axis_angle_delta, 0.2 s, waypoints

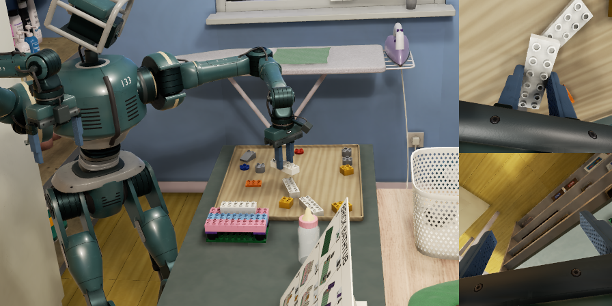R 433 -249 326, 1 0 -100, -35 94 -1, 110. L 393 423 76, 0 0 -100, 12 -99 0, 30. Base. Camera 1961 -648 945, -80 45 -40, 52 85 -7

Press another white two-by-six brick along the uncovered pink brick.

right position: 0.0 0.0 -0.1; rotation: 0.56 0.82 -0.11 0.1
left position: 3.1 -5.1 1.6; rotation: 0.00 0.00 1.00 8.0; gripper: 1.9
